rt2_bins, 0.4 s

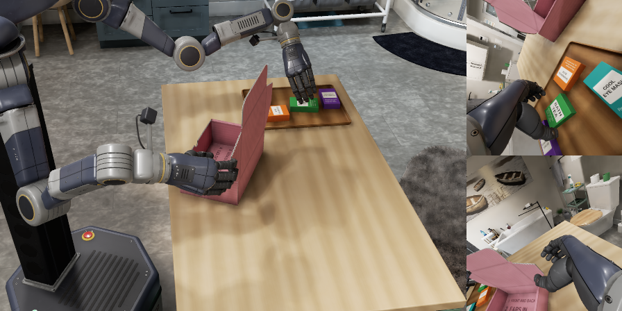R 582 -207 1060, 20 88 -42, 97 -22 0, 39, tips 15 20 124, 21 74 126, 4 74 125, -13 75 122, -28 77 109. L 655 357 922, 39 10 -91, -24 97 0, 77, tips 15 -1 125, 21 -93 125, 4 -93 126, -13 -93 122, -27 -93 108. Base. Camera 871 -1087 1783, -23 76 -61, 96 29 1

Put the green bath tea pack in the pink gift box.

0 128 128 128 128 128 128 151 128 128 128 128 128 128 128 128 128 128 128 128 128 128 128 127 128 99 128 128 128 51 128 128 128 128 128 128 128 128 128 128 128 128 128 128 128 128 128 128
